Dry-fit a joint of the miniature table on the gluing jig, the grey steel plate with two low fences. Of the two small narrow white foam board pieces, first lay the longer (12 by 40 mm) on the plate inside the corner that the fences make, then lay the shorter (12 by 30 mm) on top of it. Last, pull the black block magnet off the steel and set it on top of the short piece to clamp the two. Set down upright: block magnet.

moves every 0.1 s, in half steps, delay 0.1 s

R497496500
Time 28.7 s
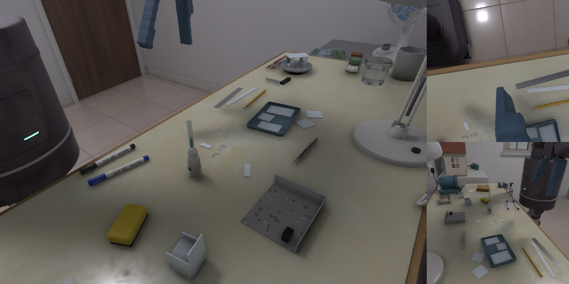C535 R476547430500600500563500577116e445419416

R500500494
R505504485500498500484
R513512467502494499500
R526522448502490499465
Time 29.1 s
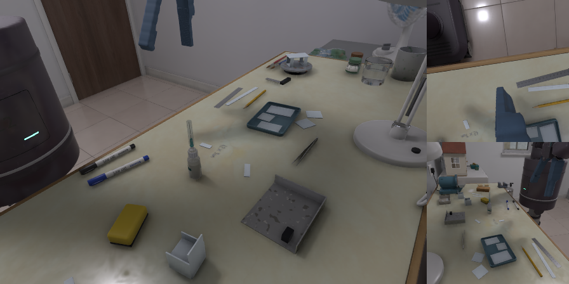C535 R478549426499600500562500579102e448420413

R536532429502486499500
R544540416502482499477
R547544408502480499500
R549546404500478497478
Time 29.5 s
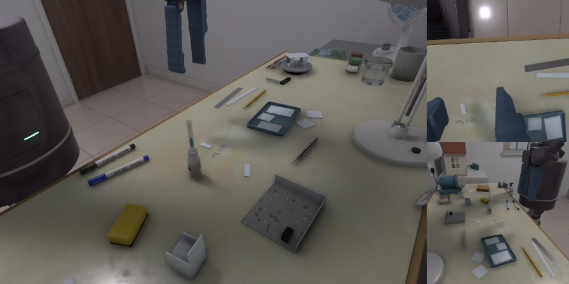C535 R487558409499600502551499586060e459428397

R549546404502478496500
R547548405502478496497
R544550408500478497500
R545550409499478496500
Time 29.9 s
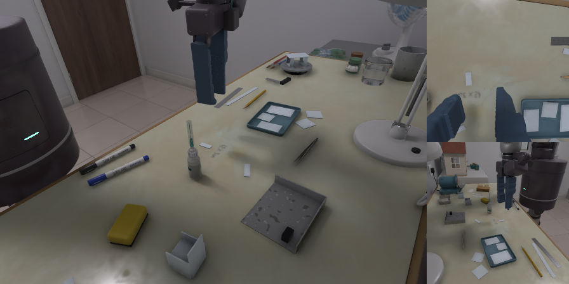C535 R498569388499600505536496593047e469439377

R545554409500478494500
R545556412500478494500
R540556422500480494500
R531554438499482496500
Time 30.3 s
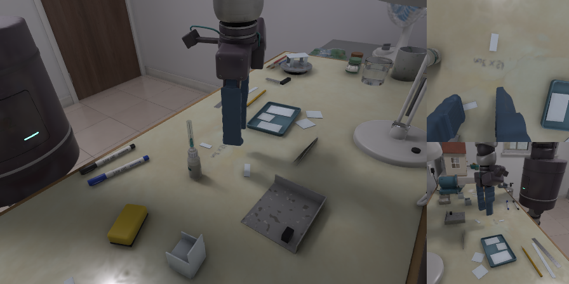C535 R508582369500600508520493598047e475453361

R521544460496488495500
R511532479
R503516492
hold
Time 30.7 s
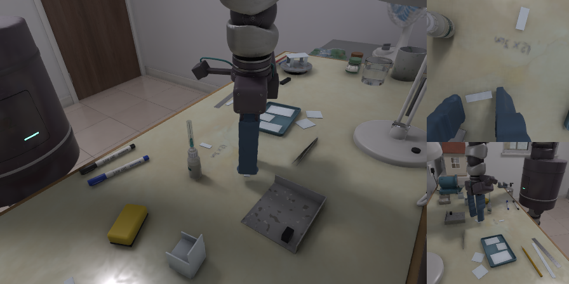C535 R511589364500600507515493599047e477461359

hold
hold
hold
hold
hold
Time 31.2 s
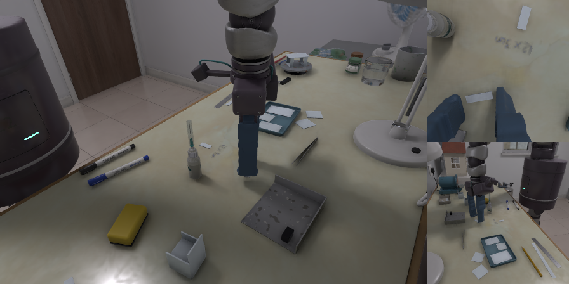C535 R511590363501600506515494599047e477461360

R497494500
hold
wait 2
R499496498500500500496
R499498498
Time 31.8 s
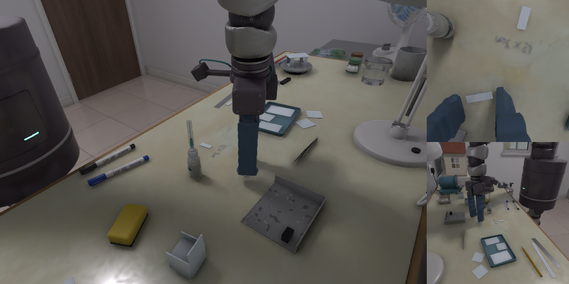C535 R511590363501600506515494599047e477461359

R497502497
R497506497
R499506496
R499506498
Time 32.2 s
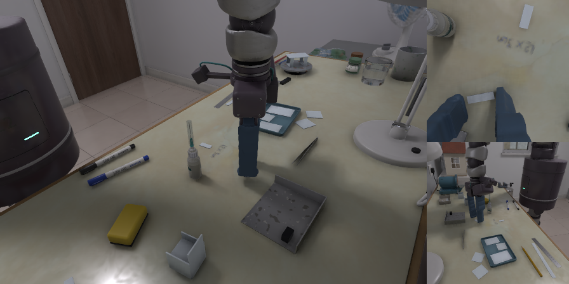C535 R511591363501600506515494599043e477462359

R497504500
R497504500
R497504500
R498506501
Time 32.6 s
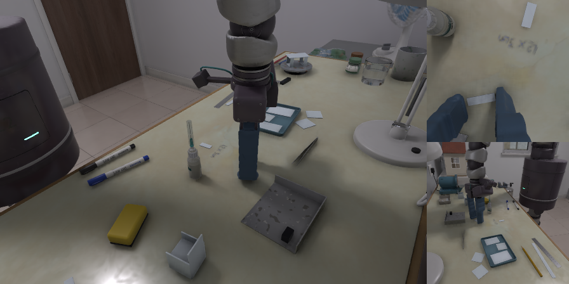C535 R511593363501600506515494599043e478464359

R498506501
R499504498
R497496500
hold
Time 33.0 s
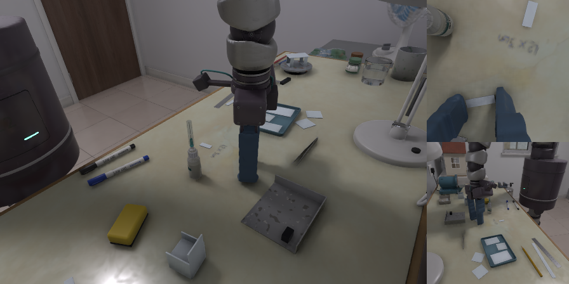C535 R511594363501600506515494599043e478465360

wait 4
R498498491503498500497
R497498487504498499493
R498500489506500498500
R498500494506500498500
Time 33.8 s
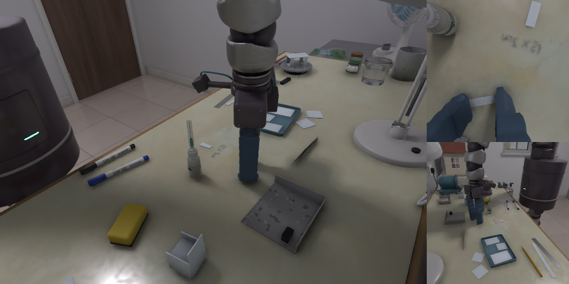C535 R511594361501600508514491599036e477466356

R499500496504506499500
R500502497500514500500
R502502499500528500500
R503502497500540500500
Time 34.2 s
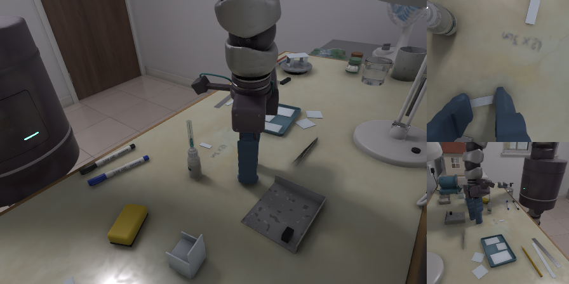C535 R511594360502599510521490597036e477466355

R503502497502548499500
R502502496503550500500
R499502496503550500500
R499502496503550500500
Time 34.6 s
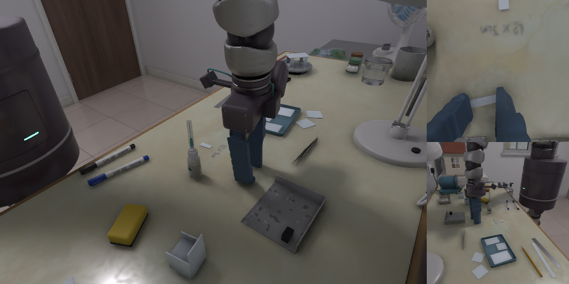C535 R513594359506599509554490584036e476465355

R497502497503552500500
R500502494502552499500
R500502494502550499500
R500502494502552499500
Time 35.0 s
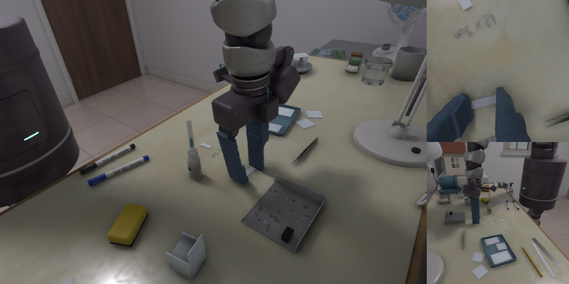C535 R514594358508599506581490558036e476464355

R498502494502552499500
R498502494502550499500
R496502493502550499500e497504500
R496502493502550499500e497504500
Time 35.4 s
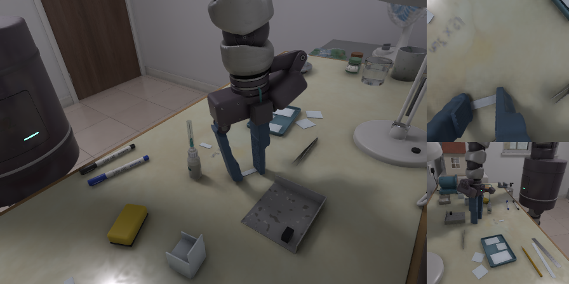C535 R514594356510599503595490529036e477464355

R496502493500552497500e504504505
R496502493499552498500
R495502494500548500500
R495502494502544499500
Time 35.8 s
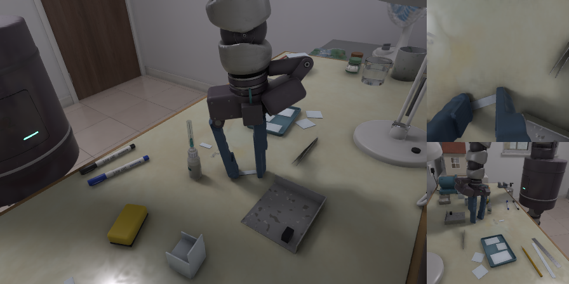C535 R514594354510599499599490487036e477463357

R496502495500534497500
R496502495499522498500
R497502500499512498500
R497502500
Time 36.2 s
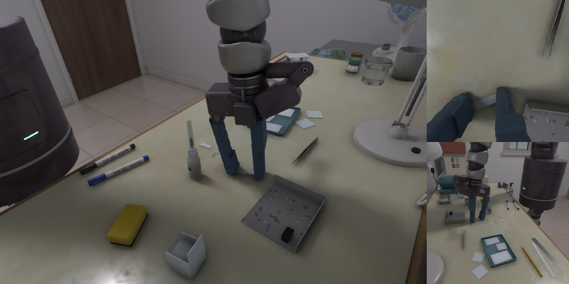C535 R514594353510599497594490467036e478463358

hold
hold
R501502502502492499506
R504502502500482500504
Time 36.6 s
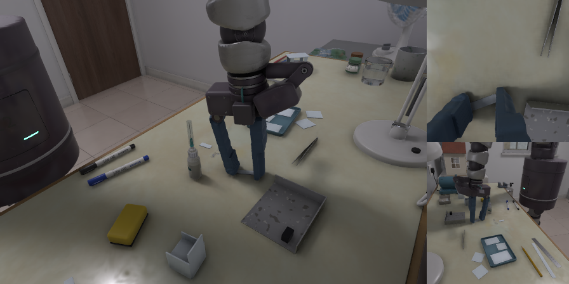C535 R514594353510599496593490465036e478462358

R501502504499478498500
R498502504499480496495
R494500502500488497500
R494500500
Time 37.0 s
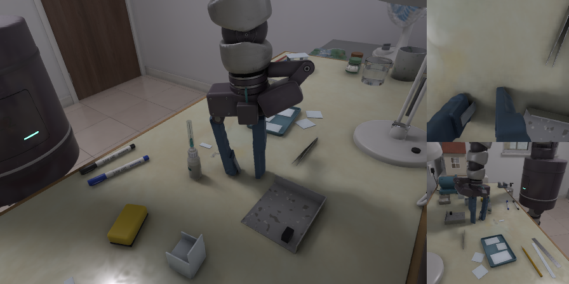C535 R514594355510599498597490479036e477463357

R492500499500502500500
R486500502500506500500
R477500504500514500500
R470500508500522500500
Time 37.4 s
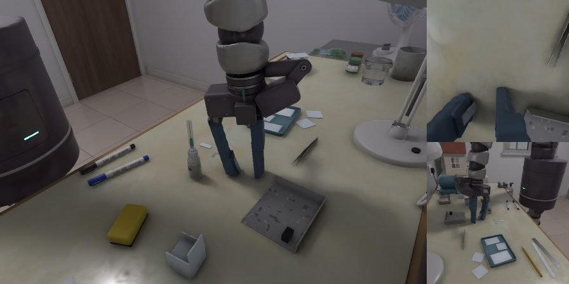C535 R513594355511599498597489477036e477462358

R464500513500528500500
R459500517501532502500
R450502525503532500500
R443500532503526500500
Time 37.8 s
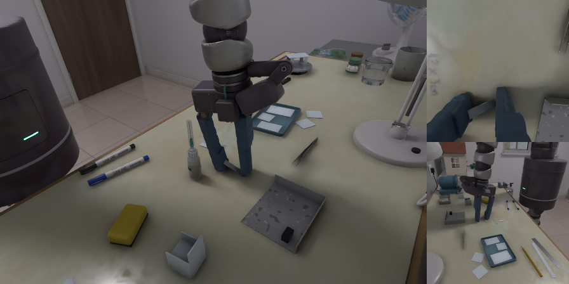C535 R505594357510599495590489457035e476459363

R435502538501522502500
R435502541501518502500
R435502544501514502500
R435502547503512503500
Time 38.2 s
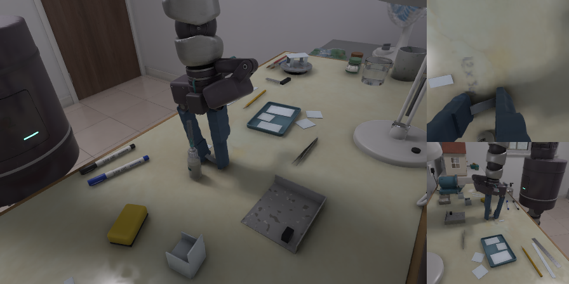C535 R494594364510599494583488445035e473457371

R437502547503514503500
R437502547503516503500
R439502551503524503500
R441502554503530503500
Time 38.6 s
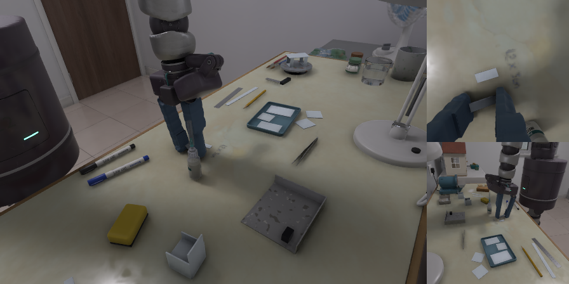C535 R480594374509599493576488436035e467456386

R445502556501534502500
R452502561501532502500
R455502564503528503500
R456502565504522502500
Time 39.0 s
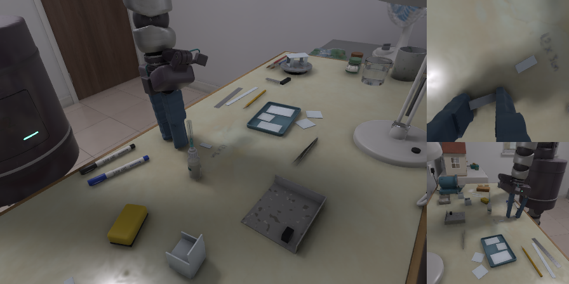C535 R469594386507599490559488420035e463456402

R459502565
R460502564501500502506e484504546
R465502557503490503500
R469502546504482502510
